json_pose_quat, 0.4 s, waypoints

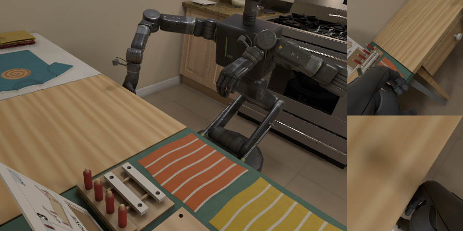R 619 -216 76, 21 71 -67, 9 -70 -71, 10, tips 15 34 124, 21 59 126, 4 59 125, -13 60 121, -28 62 109. L 491 206 283, 0 0 -100, -94 35 0, 37, tips 15 -21 124, 21 -73 125, 4 -72 125, -12 -73 122, -27 -75 109. Base. Camera 1311 684 739, -63 -56 -54, -71 70 9
{"right": {"position": [0.619, -0.216, 0.076], "rotation": [0.387, -0.915, -0.003, -0.114], "gripper": 0.010, "thumb": [0.015, 0.034, 0.124], "index": [0.021, 0.059, 0.126], "middle": [0.004, 0.059, 0.125], "ring": [-0.013, 0.060, 0.121], "little": [-0.028, 0.062, 0.109]}, "left": {"position": [0.491, 0.206, 0.283], "rotation": [0.001, 0.572, -0.820, 0.000], "gripper": 0.037, "thumb": [0.015, -0.021, 0.124], "index": [0.021, -0.073, 0.125], "middle": [0.004, -0.072, 0.125], "ring": [-0.012, -0.073, 0.122], "little": [-0.027, -0.075, 0.109]}, "base": [0.000, 0.000, 0.000]}

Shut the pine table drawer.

{"right": {"position": [0.625, -0.217, 0.077], "rotation": [0.384, -0.916, -0.005, -0.115], "gripper": 0.012, "thumb": [0.015, 0.035, 0.124], "index": [0.022, 0.065, 0.127], "little": [-0.028, 0.063, 0.109]}, "left": {"thumb": [0.015, -0.021, 0.125], "ring": [-0.012, -0.072, 0.121]}}
